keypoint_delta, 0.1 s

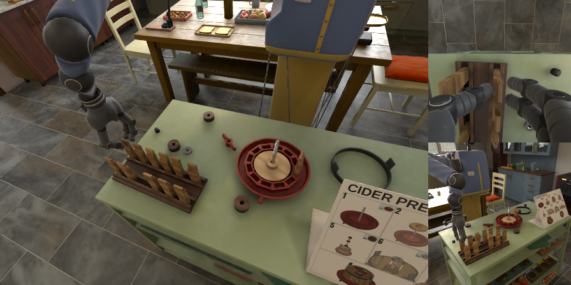R -367 529 475, 2 100 4, 43 -5 90, 20, tips 0 -22 177, 15 21 178, -15 19 179. Camera 652, -7 77 64, 100 9 0

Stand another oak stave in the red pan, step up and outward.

R501503501503500507495501491t500505500i500495500m500494500
